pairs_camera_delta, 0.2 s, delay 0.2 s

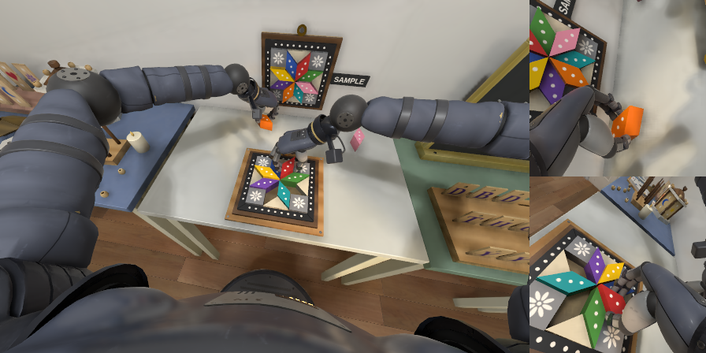R 66 -27 550, -1 56 83, -97 -19 12, 30, tips 15 23 124, 24 67 125, 6 68 125, -10 43 56, -22 42 51. L -1 -218 695, -13 32 94, -90 36 -25, 30, tips 15 -23 124, 24 -67 126, 7 -68 125, -10 -40 61, -21 -40 55. Base. Camera 491, 0 -56 -83

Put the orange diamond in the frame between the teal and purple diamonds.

R: position x=+0 y=+0 z=+0 grip=-14 thumb thumb_x=+0 thumb_y=+1 thumb_z=+0 index index_x=+0 index_y=+0 index_z=+0 middle middle_x=+0 middle_y=+0 middle_z=+0 ring ring_x=+0 ring_y=+0 ring_z=+0 little little_x=+0 little_y=+0 little_z=+0 | L: position x=+0 y=-8 z=-11 grip=-15 thumb thumb_x=+1 thumb_y=-13 thumb_z=-3 index index_x=-1 index_y=+8 index_z=-2 middle middle_x=-1 middle_y=+5 middle_z=-2 ring ring_x=+0 ring_y=+0 ring_z=-3 little little_x=+0 little_y=+0 little_z=-3 | base forward=+0 left=+0 turn_left=+0.0
